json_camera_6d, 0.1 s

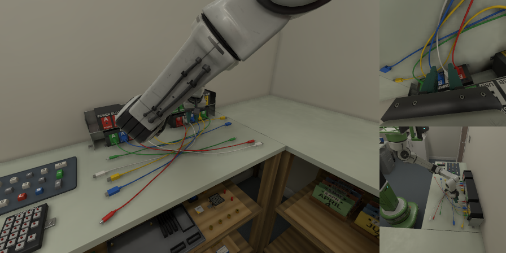R 12 -38 837, -7 66 75, -97 14 -22, 27. Base. Camera 419, -3 -89 -45
{"arm": {"position": [0.012, -0.038, 0.837], "rotation": [0.246, 0.740, -0.627, -0.967, 0.138, -0.217], "gripper": 0.027}, "base": [0.000, 0.000, 0.000]}

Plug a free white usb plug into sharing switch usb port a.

{"arm": {"position": [0.039, -0.032, 0.817], "rotation": [0.095, 0.736, -0.671, -0.995, 0.065, -0.069], "gripper": 0.062}, "base": [0.000, 0.000, 0.000]}
